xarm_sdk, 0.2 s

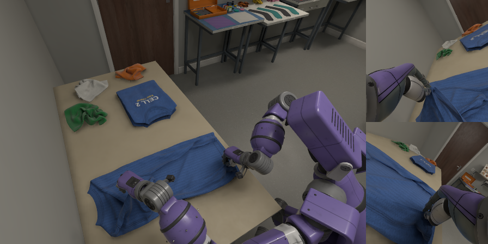R 462 119 868, 12 -4 -99, 93 -36 13, 0, tips 13 48 120, 20 57 126, 3 57 125, -12 52 121. L 672 496 946, 32 4 -95, -94 -11 -32, 0, tips 18 -51 120, 21 -61 127, 4 -49 122, -12 -49 122. Base. Camera 289 654 1697, 43 -53 -73, -76 -65 2
right.set_servo_cartesian([461.8, 118.7, 868.5, 172.7, 0.0, 69.0])
right.set_gripper_position(0)
right.move_thumb(13.4, 48.0, 120.5)
right.move_index(20.3, 57.3, 125.5)
right.move_middle(3.0, 56.5, 125.1)
right.move_ring(-12.1, 51.6, 121.3)
left.set_servo_cartesian([672.3, 495.9, 946.3, -161.1, -0.1, -83.6])
left.set_gripper_position(0)
left.move_thumb(17.9, -51.0, 120.2)
left.move_index(21.4, -60.7, 127.0)
left.move_middle(3.7, -48.9, 122.2)
left.move_ring(-12.2, -49.4, 121.5)
base.move(0.0, 0.0, 0.0)

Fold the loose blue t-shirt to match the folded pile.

right.set_servo_cartesian([469.9, 115.9, 864.6, 170.9, -0.2, 69.0])
right.move_thumb(19.6, 74.3, 105.2)
right.move_index(19.6, 34.7, 115.3)
right.move_middle(4.7, 45.9, 119.6)
right.move_ring(-12.1, 50.5, 121.3)
left.set_servo_cartesian([697.2, 489.2, 924.6, -158.6, -0.2, -82.1])
left.move_thumb(20.2, -74.6, 104.9)
left.move_index(18.9, -32.7, 114.5)
left.move_middle(4.3, -44.5, 119.7)
base.move(0.2, -0.1, 0.0)
